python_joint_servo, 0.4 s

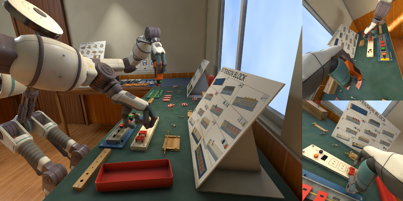R joints -34 135 61 121 52 -60 85, 735 -115 47, 5 1 -100, 100 8 5, 25, tips 24 26 134, 25 88 136, 8 55 86. L joints 110 64 -49 108 96 -81 -7, 703 288 241, -1 0 -100, -64 77 1, 36, tips 21 -29 153, 30 -85 154, 6 -86 154. Torso joints 276. Base. Camera 975 -629 329, -32 90 -28, 95 32 -6
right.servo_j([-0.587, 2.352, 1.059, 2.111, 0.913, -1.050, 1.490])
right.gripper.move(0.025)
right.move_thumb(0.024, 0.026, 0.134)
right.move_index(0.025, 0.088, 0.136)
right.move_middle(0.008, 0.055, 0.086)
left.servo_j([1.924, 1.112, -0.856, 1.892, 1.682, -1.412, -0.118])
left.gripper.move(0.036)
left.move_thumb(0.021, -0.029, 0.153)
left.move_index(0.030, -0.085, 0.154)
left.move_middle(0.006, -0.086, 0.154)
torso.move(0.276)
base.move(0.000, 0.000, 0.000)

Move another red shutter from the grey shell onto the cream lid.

right.servo_j([-0.582, 2.368, 1.072, 2.268, 0.868, -1.162, 1.631])
right.move_thumb(0.024, 0.027, 0.134)
right.move_index(0.025, 0.089, 0.135)
right.move_middle(0.008, 0.054, 0.092)
left.servo_j([1.928, 1.110, -0.856, 1.891, 1.682, -1.416, -0.117])
left.gripper.move(0.021)
left.move_thumb(0.024, -0.060, 0.144)
left.move_index(0.029, -0.066, 0.149)
left.move_middle(0.007, -0.074, 0.150)
